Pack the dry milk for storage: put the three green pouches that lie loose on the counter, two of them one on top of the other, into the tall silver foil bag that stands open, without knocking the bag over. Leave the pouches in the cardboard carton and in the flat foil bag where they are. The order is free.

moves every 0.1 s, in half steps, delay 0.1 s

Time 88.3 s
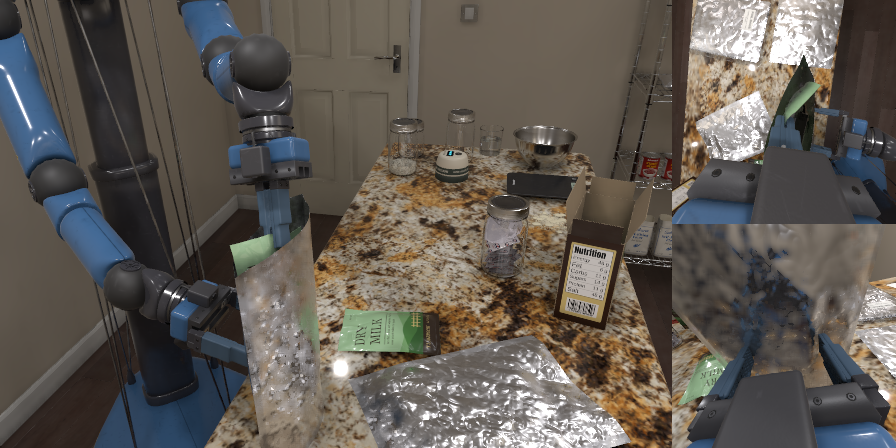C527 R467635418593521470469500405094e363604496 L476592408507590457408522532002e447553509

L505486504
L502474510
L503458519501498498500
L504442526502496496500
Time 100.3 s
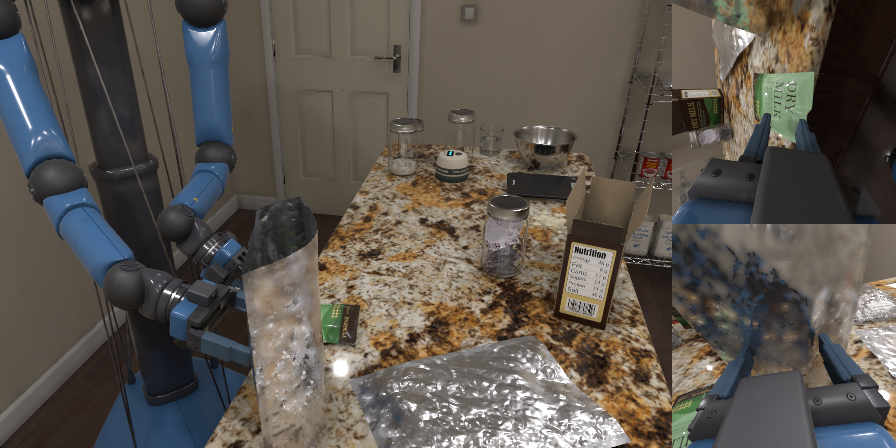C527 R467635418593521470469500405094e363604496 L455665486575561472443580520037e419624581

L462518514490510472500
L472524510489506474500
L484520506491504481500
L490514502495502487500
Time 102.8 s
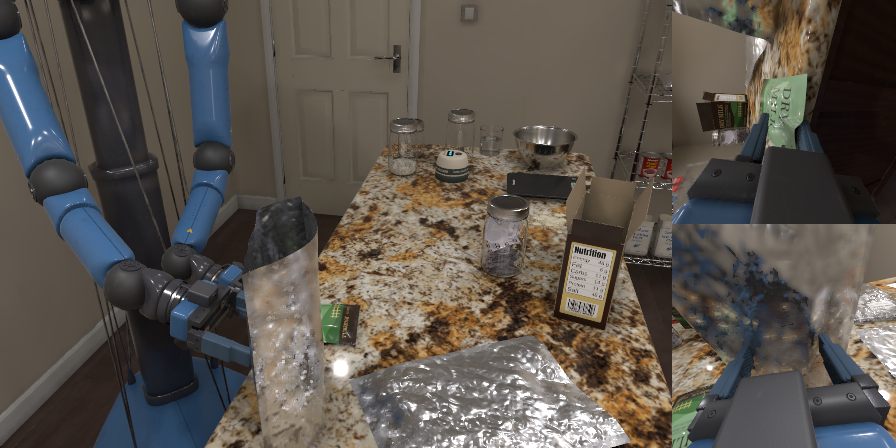C527 R467635418593521470469500405094e363604496 L462675484586538466465593514042e418624578

L500500500
L500500500500500500493
hold
L500500500500500500493
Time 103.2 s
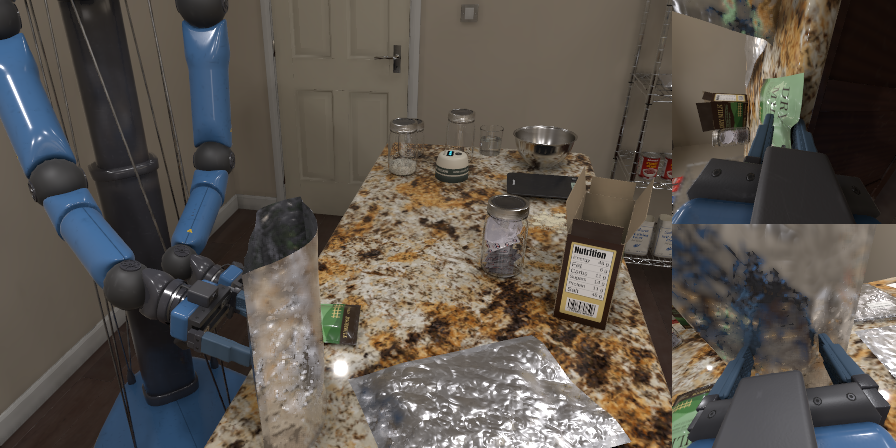C527 R467635418593521470469500405094e363604496 L462675484586538466465593514030e418624578

hold
L500498500498500499493
hold
L500500500500500500494
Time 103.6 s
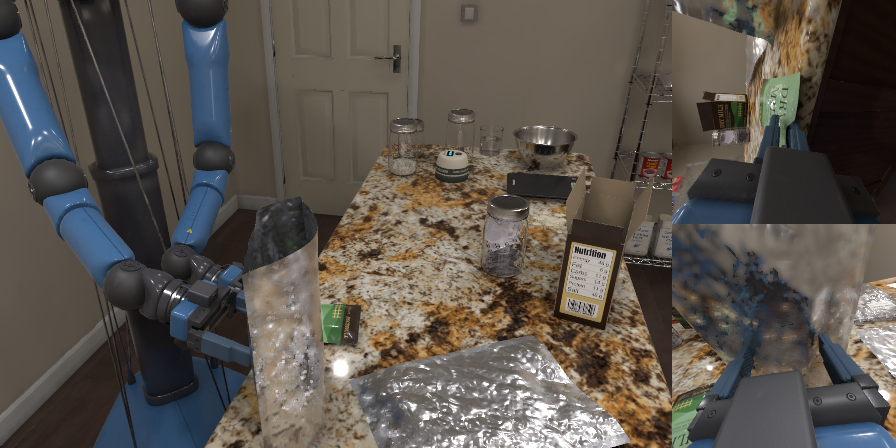C527 R467635418593521470469500405094e363604496 L462675484586537466465593513016e418624578

hold
L500500500500500500497
hold
L500498500500500500497
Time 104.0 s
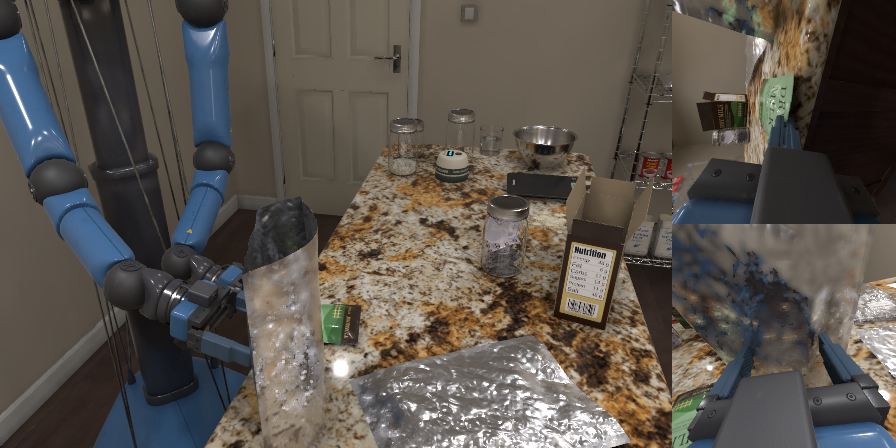C527 R467635418593521470469500405094e363604496 L462675484586537466465593513002e418624578

hold
hold
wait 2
L502492501500498504500
L504480500499498513500
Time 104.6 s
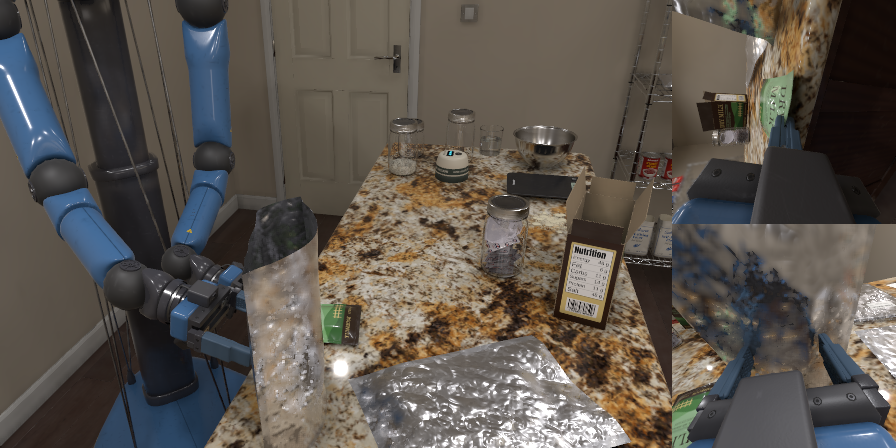C527 R467635418593521470469500405094e363604496 L461675483586537466465593513002e418624578

L507464499496496520500
L509452499496492526500
L513446499496492531500
L516446498497492533500
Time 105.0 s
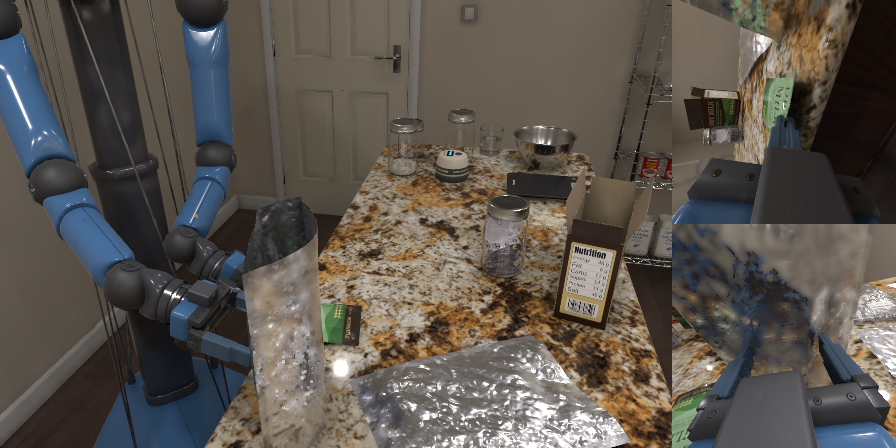C527 R467635418593521470469500405094e363604496 L463667483581548468452587510002e419624581

L518446499497490533500
L521446496496490531500
L528446496495492528500
L532444496496492526500
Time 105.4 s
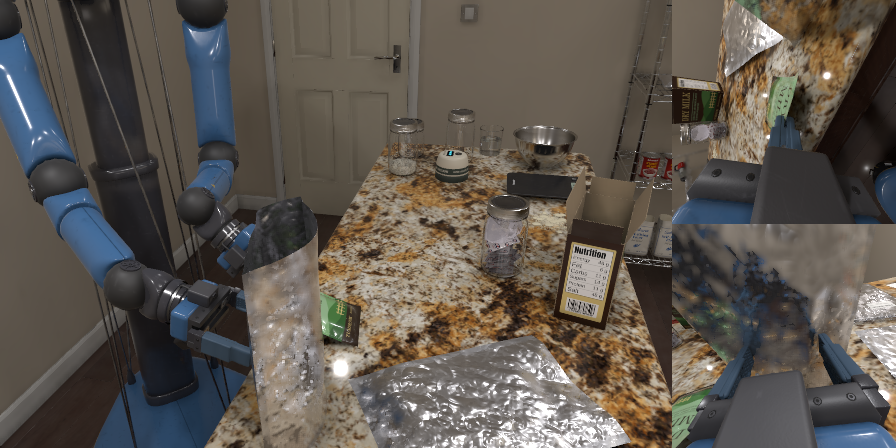C527 R467635418593521470469500405094e363604496 L467656483569566471432573504002e421624579

L536442496497494523500
L542438493499496519500
L548434494499496513500
L552432494499496508500
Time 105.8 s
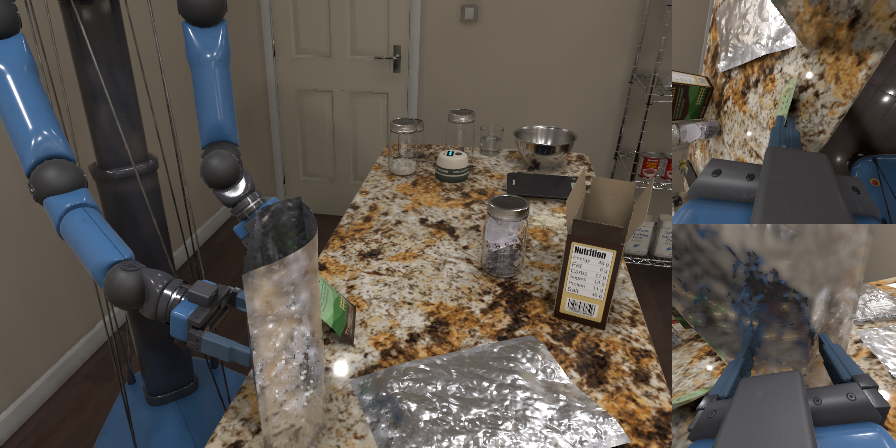C527 R467635418593521470469500405094e363604496 L475643482557577472420560499002e425622572

L553426492500498506500
L553420492
L553416492499500502500
L550412490499502502500
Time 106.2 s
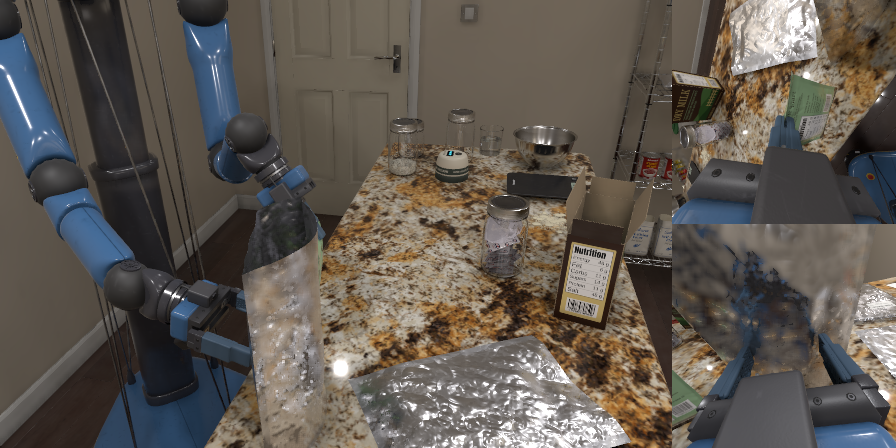C527 R467635418593521470469500405094e363604496 L487626480554580473417556498002e431619562

L543406490499504502500
L539402490501504503500
L535400489499506502500
L530398486497508503500
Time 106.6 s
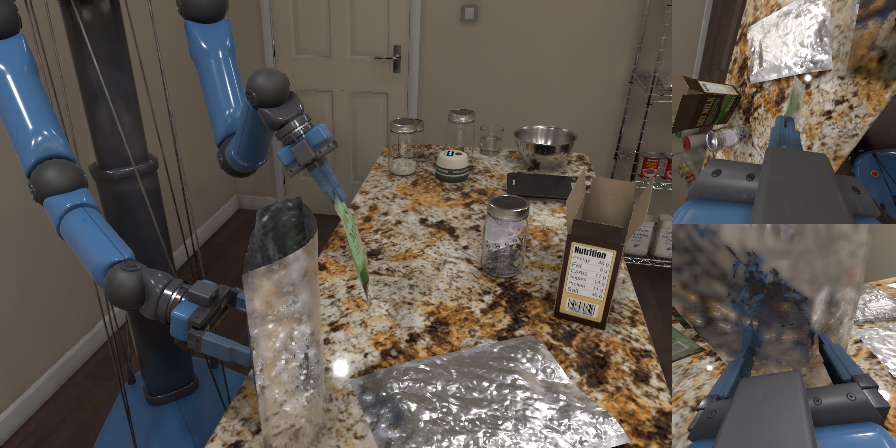C527 R467635418593521470469500405094e363604496 L497606478552581471416554500002e441611549

L526396485491510501500
L524394484486512496500
L520392482484512491500
L517392481482510490500
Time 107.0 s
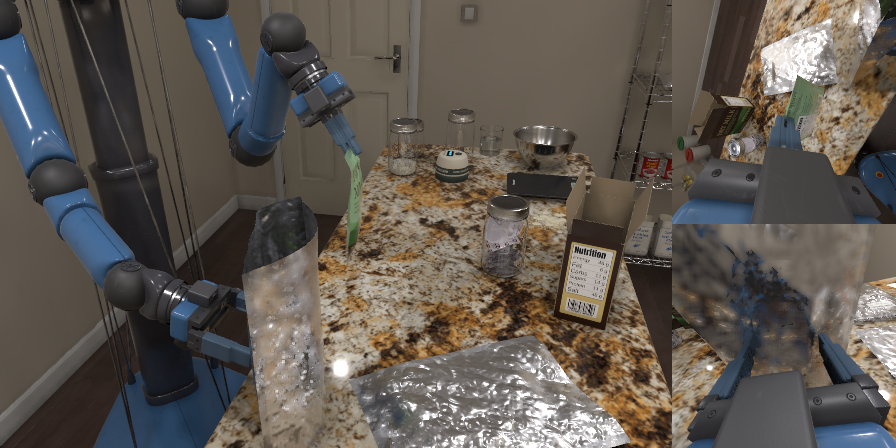C527 R467635418593521470469500405094e363604496 L503583474549578462416554503002e450600539

L511392479480510490500
L506394476481508488500
L501398472485506489500
L493402469486506492500
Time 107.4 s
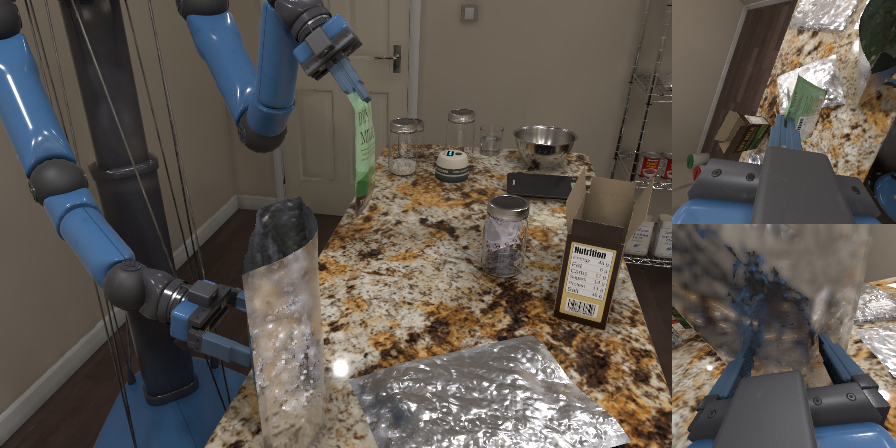C527 R467635418593521470469500405094e363604496 L506560469552568449421561502002e456590532

L485414463489506495500
L479428457492504499500
L471444449497504501500
L465460442502504505500
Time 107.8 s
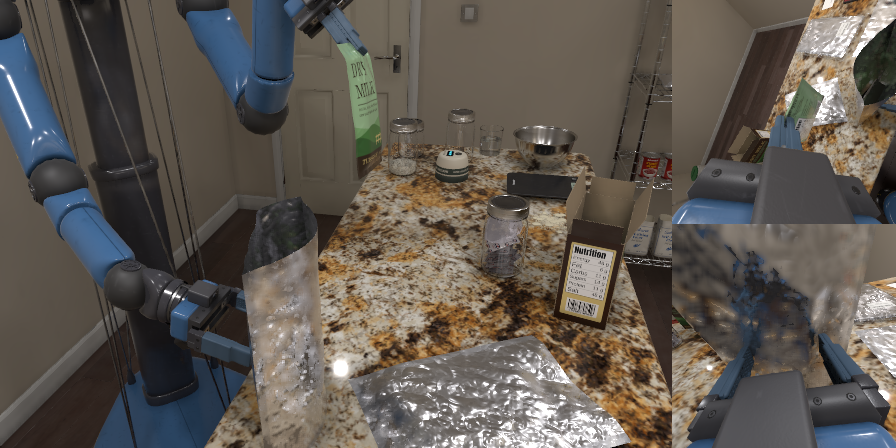C527 R467635418593521470469500405094e363604496 L504541461552563442423564500002e458577523

L460474436505504509500
L455486431508504512500
L453496431514502514500
L452500433516502518500
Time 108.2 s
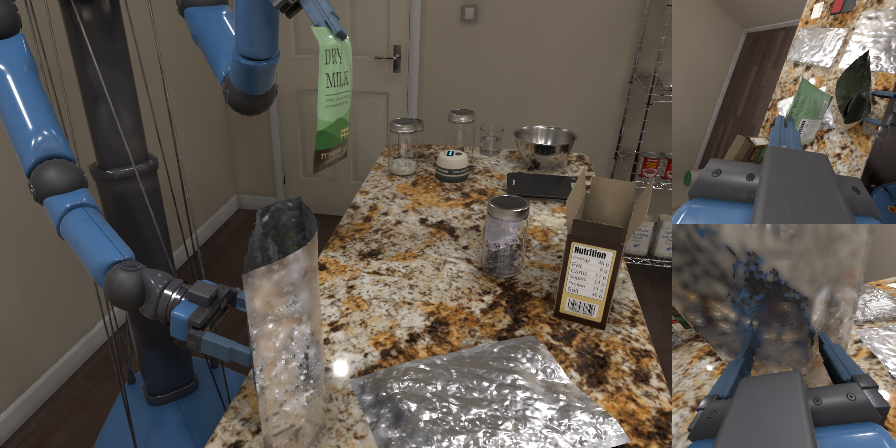C527 R467635418593521470469500405094e363604496 L495535447546568443419559505002e453565515

L455502436520502519500
L457504441524502521500
L462504450526502522500
L466504458525500519500
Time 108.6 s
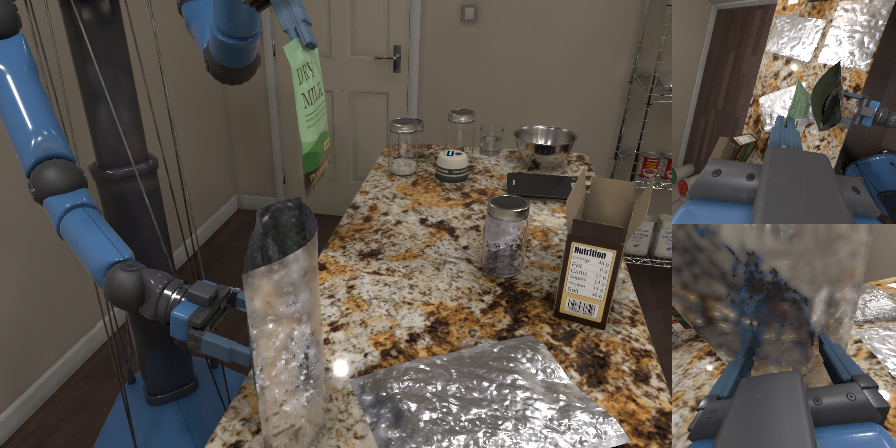C527 R467635418593521470469500405094e363604496 L485536432535582455412545514002e448548508

L472504464515502515500
L474502468504504510500
L479500472500504506500
L486500477500502506500
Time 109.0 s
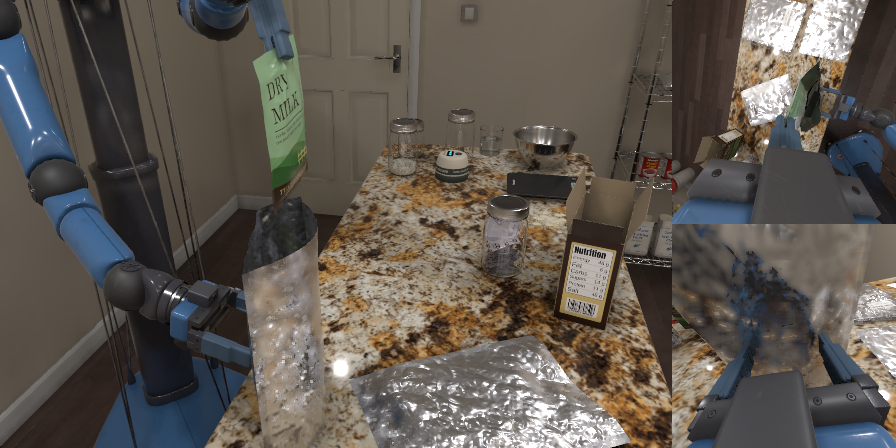C527 R467635418593521470469500405094e363604496 L479537423525591466408533520002e446529506

L491498485
L494498493
L497498497
L498498499
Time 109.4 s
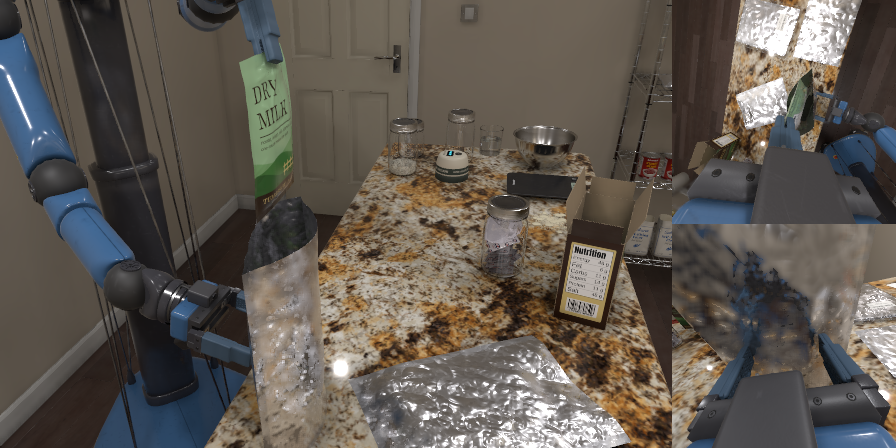C527 R467635418593521470469500405094e363604496 L476537420522591465407530521002e444523507

hold
L499498502502502501500
hold
hold
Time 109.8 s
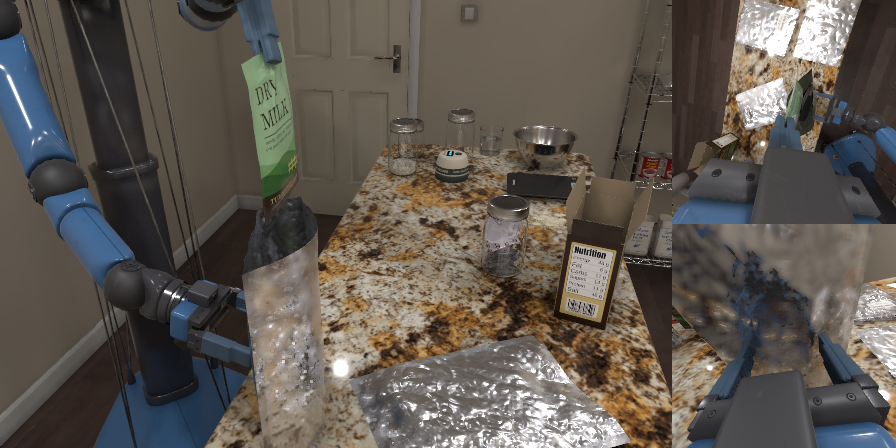C527 R467635418593521470469500405094e363604496 L476537419521591466407530521002e444522507

hold
hold
hold
hold
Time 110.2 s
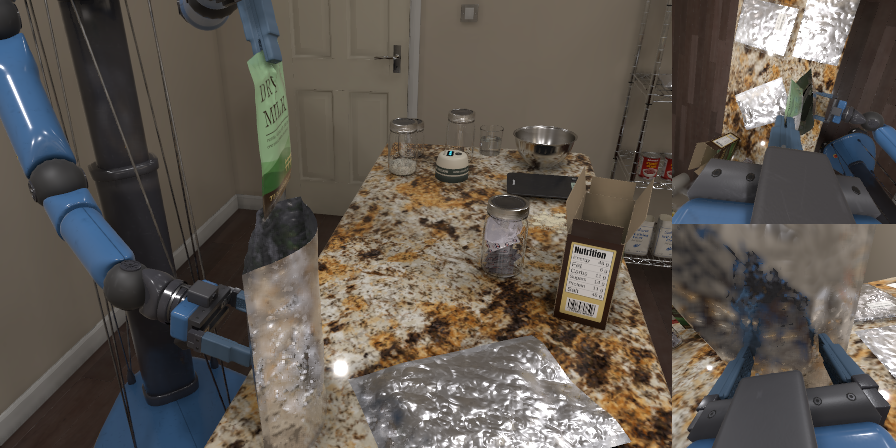C527 R467635418593521470469500405094e363604496 L476537419521592466407530522002e444521507

hold
hold
hold
hold
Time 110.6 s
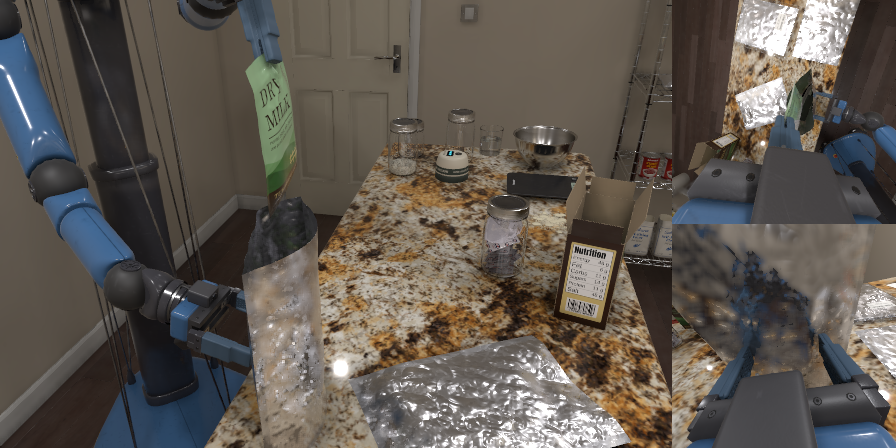C527 R467635418593521470469500405094e363604496 L476537419521592466407530522002e444521507

L499500497497504503500
L500504496495508507500
L501508492494512510500
L502512490490516513500
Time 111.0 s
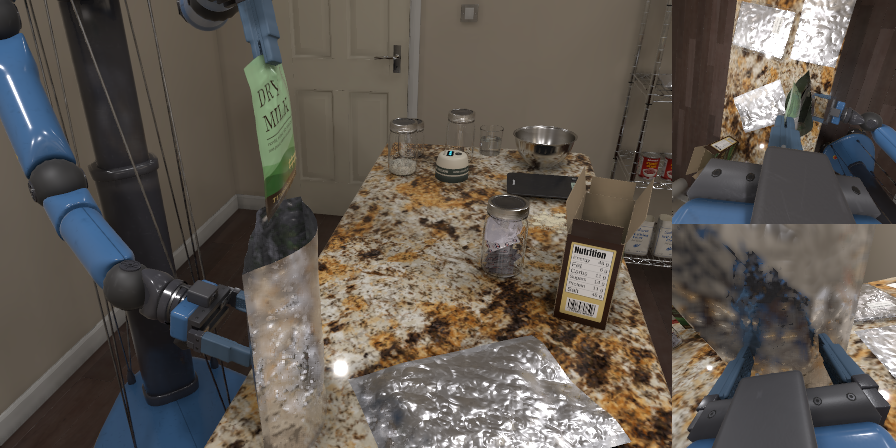C527 R467635418593521470469500405094e363604496 L476537419518591464407528524002e446523507

L500520494492516514500
L502526496495512511500
L499530497499508508500
L498534499501506507500
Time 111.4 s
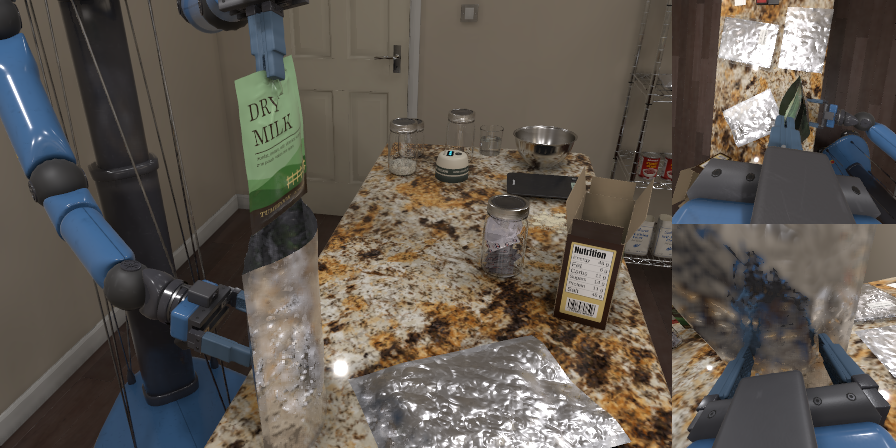C527 R467635418593521470469500405094e363604496 L477542417505590458408521532002e450527508

L497536501504504506500
L499536502504502506500
L499540502502502505500
L502546501502502505500
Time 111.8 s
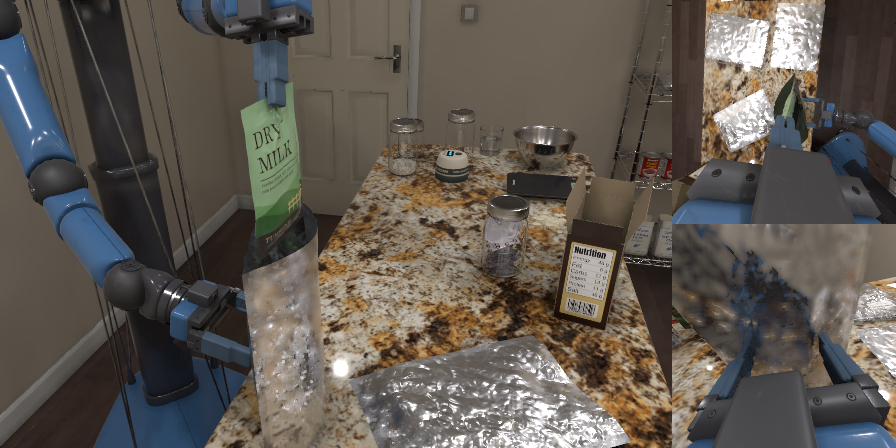C527 R467635418593521470469500405094e363604496 L476550417500591459408516536002e451531508

L500550500502504505500
L498552499502504505500
L499552502502504505500
L499552502502504505500
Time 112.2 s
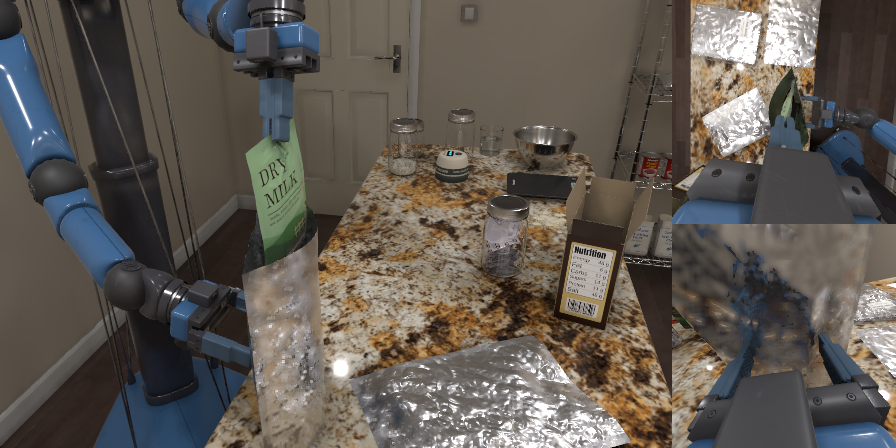C527 R467635418593521470469500405094e363604496 L477561416495592461408512538002e452537509

L500552500
L500552500501502503500
L500548500501502503500
L500546500
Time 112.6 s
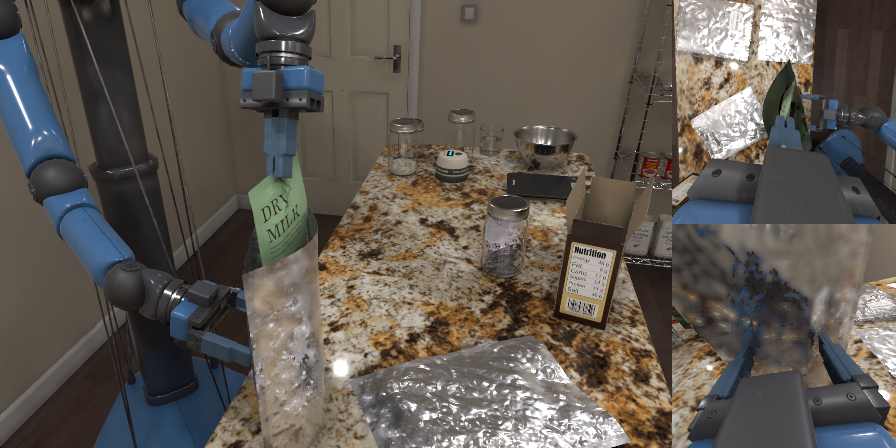C527 R467635418593521470469500405094e363604496 L476573416492592462409509540002e453543509

L499546502500502500500
L500544500
L500542500
L500538500
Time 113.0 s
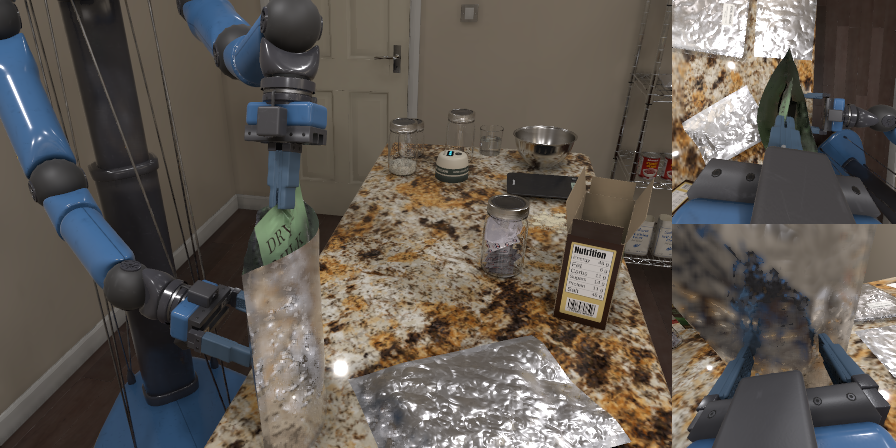C527 R467635418593521470469500405094e363604496 L477584416491592462409508541002e453549510

L499532502
L499526502500502500500
L500516500
L502510501
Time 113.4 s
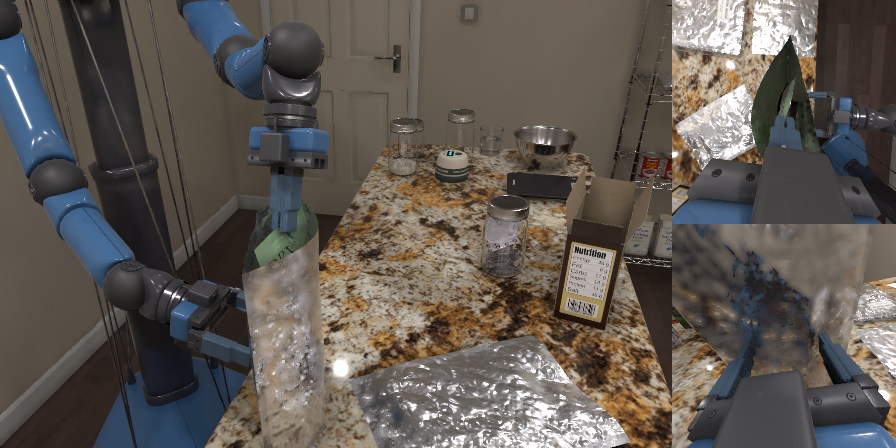C527 R467635418593521470469500405094e363604496 L477591416491592462410508542002e453553511

L499504502
L499502502
hold
hold
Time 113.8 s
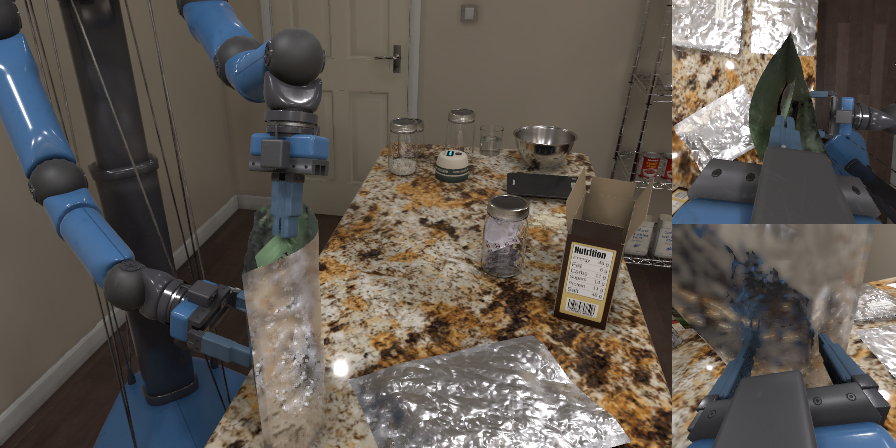C527 R467635418593521470469500405094e363604496 L477593416491592462410508542002e453554511

hold
hold
hold
hold
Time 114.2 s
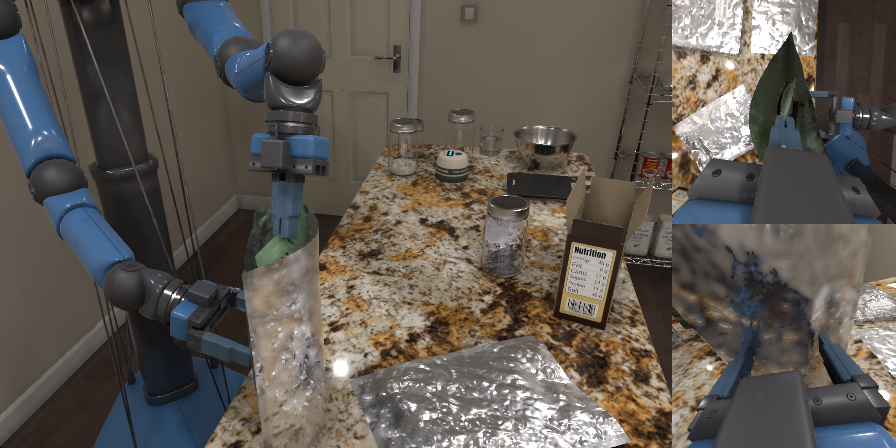C527 R467635418593521470469500405094e363604496 L477593416491592463410508542002e453553511

hold
hold
hold
hold
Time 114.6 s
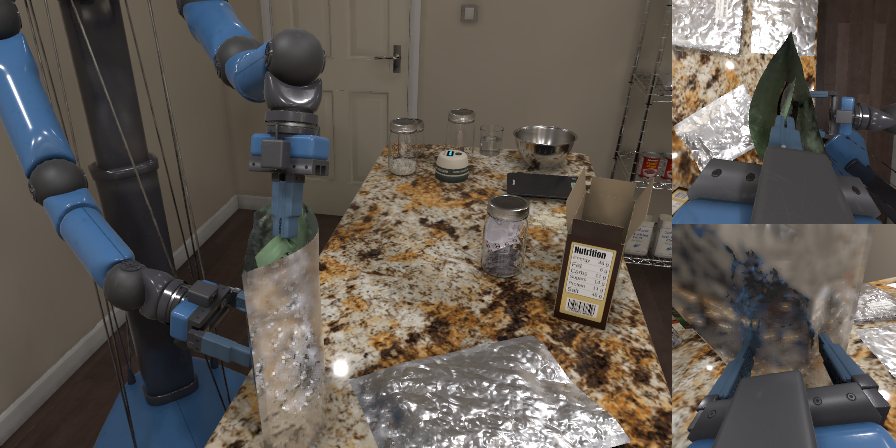C527 R467635418593521470469500405094e363604496 L477593416491592463410508542002e453553511

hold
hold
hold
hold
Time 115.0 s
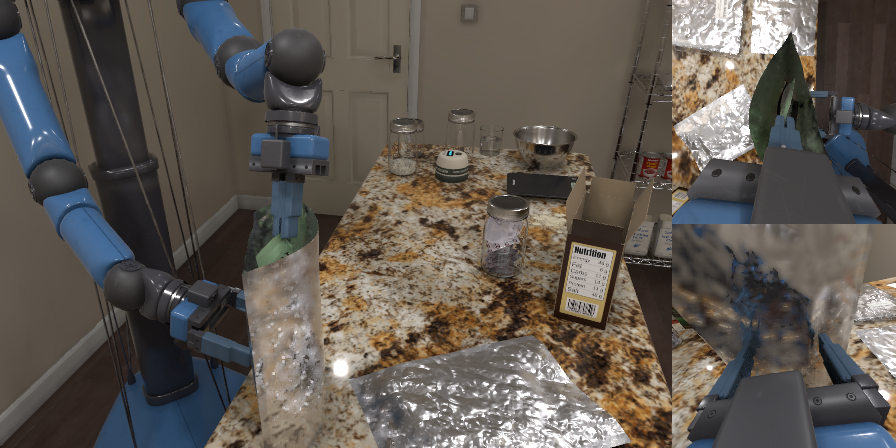C527 R467635418593521470469500405094e363604496 L477593416491592462410508542002e453553511

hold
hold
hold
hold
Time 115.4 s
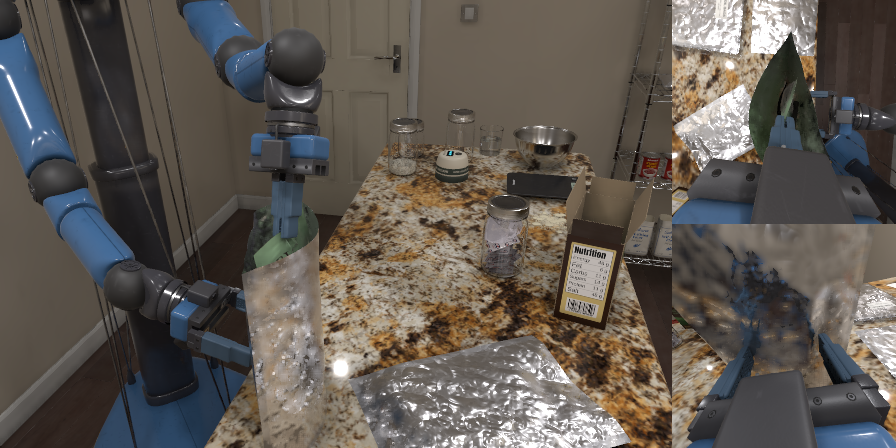C527 R467635418593521470469500405094e363604496 L477593416491592463410508542002e453553511

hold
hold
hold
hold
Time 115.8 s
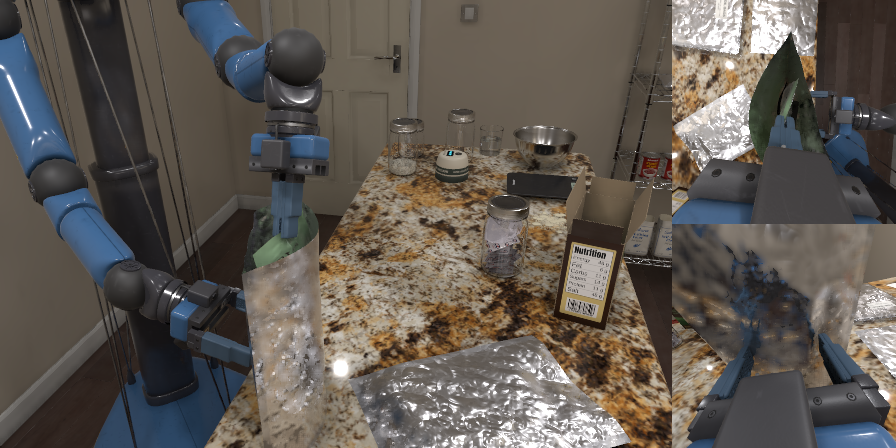C527 R467635418593521470469500405094e363604496 L477593416491592463410508542002e453553511

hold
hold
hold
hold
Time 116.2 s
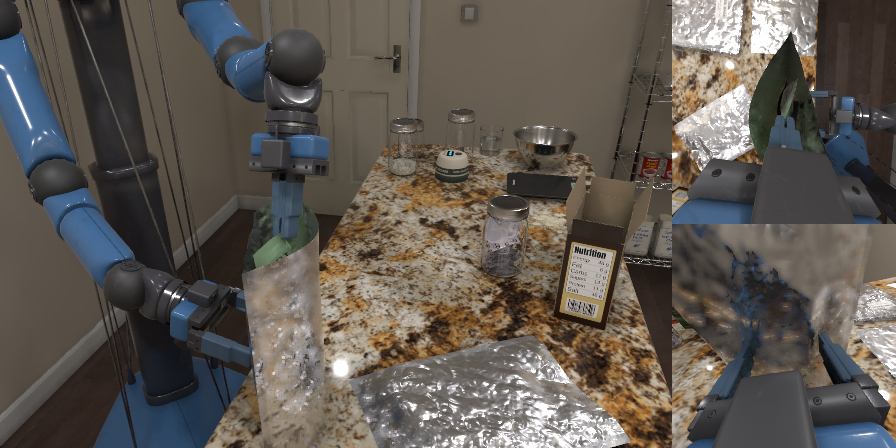C527 R467635418593521470469500405094e363604496 L477593416491592463410508542002e453553511

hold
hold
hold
L503500499500500500514
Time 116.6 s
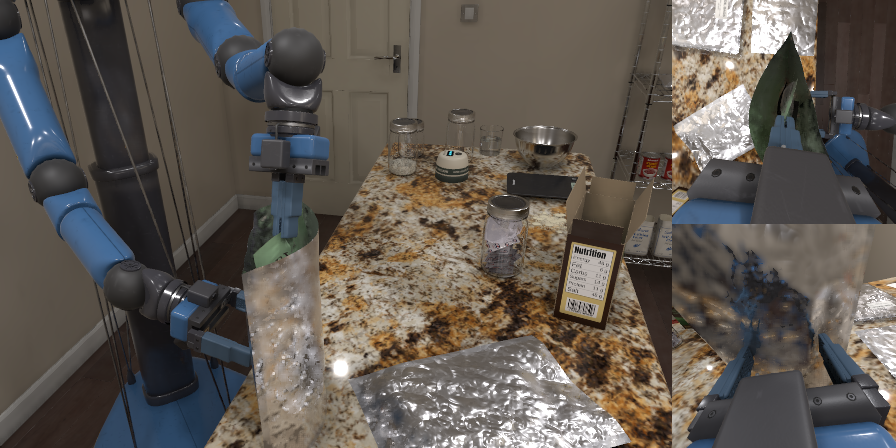C527 R467635418593521470469500405094e363604496 L477593416491592463410508542002e453553511

L508500497
L512498498
L512494498
L506486500
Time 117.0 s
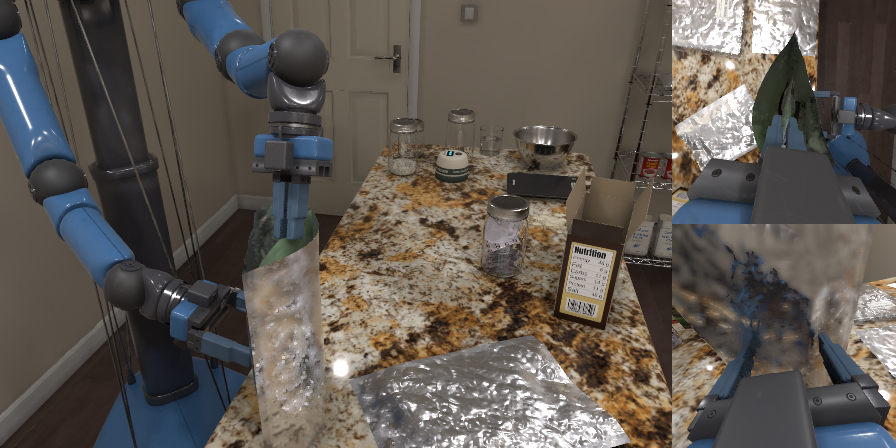C527 R467635418593521470469500405094e363604496 L478593416491592463410508542016e454550511

L503474503
L501454509
L503438514501498498503
L507436520500496494500
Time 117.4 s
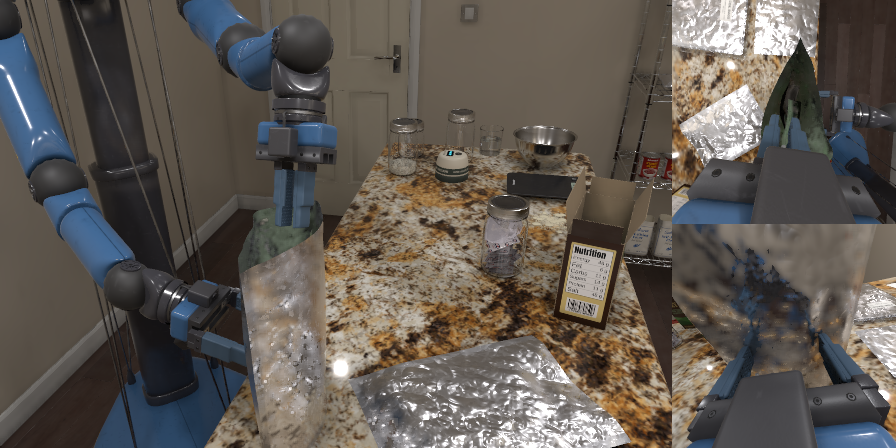C527 R467635418593521470469500405094e363604496 L480587416491592463410508542016e454548511

L510442524502496490505
L516454530504494484500
L520464536505492478506
L522474542505490472500
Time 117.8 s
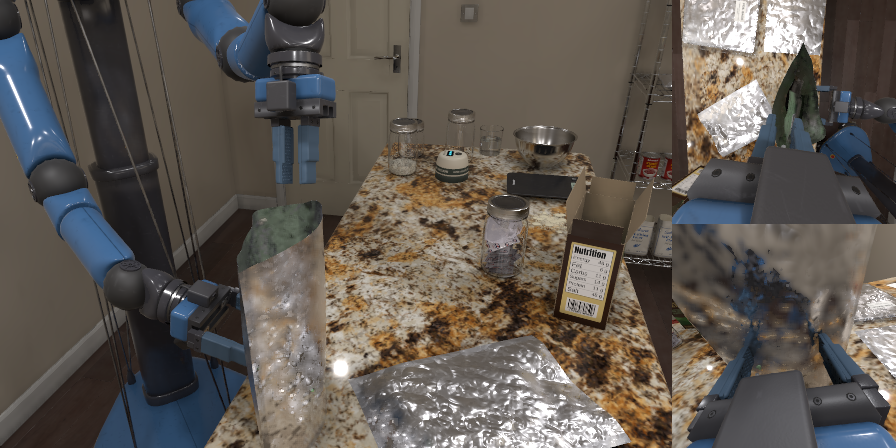C527 R467635418593521470469500405094e363604496 L482574421499593464409515539024e454550511

L525476545504488469507
L526478548505488467500
L528480548507488468506
L528478548507486468500
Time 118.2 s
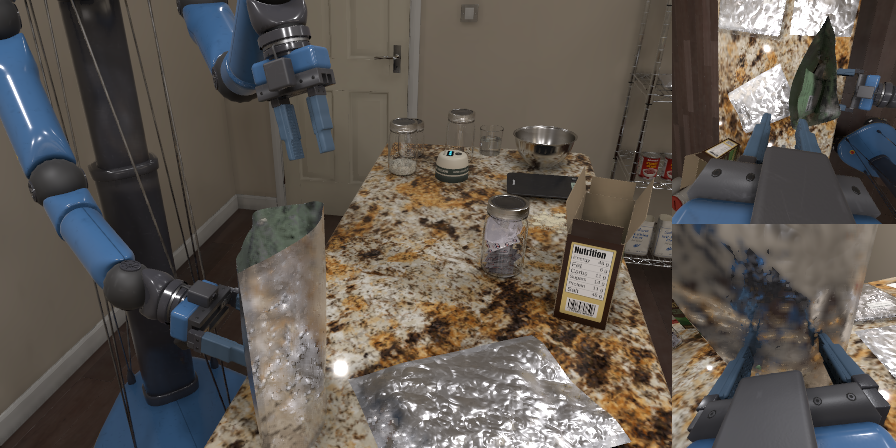C527 R467635418593521470469500405094e363604496 L487569431523592467412534532037e450560512

L526478548507486468505
L523480544506488470500
L521482539504490474500
L514486528503494482500
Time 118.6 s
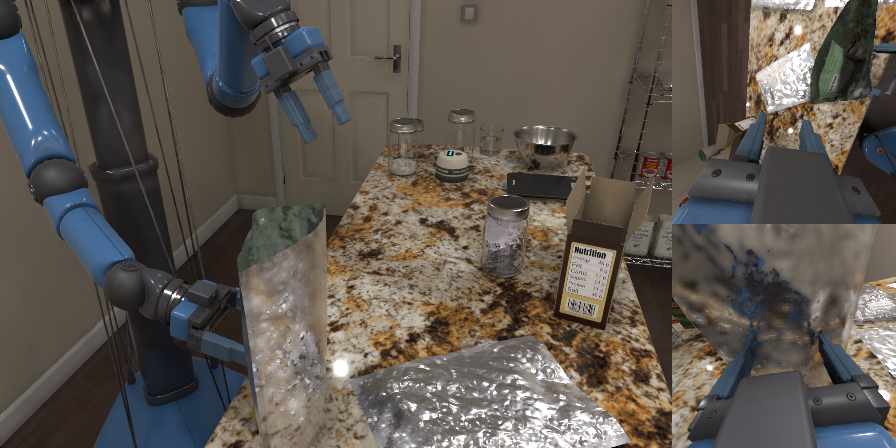C527 R467635418593521470469500405094e363604496 L493564441547585474419552526048e446567513

L510492517503496488500
L505496509
L501498503501498498503
hold
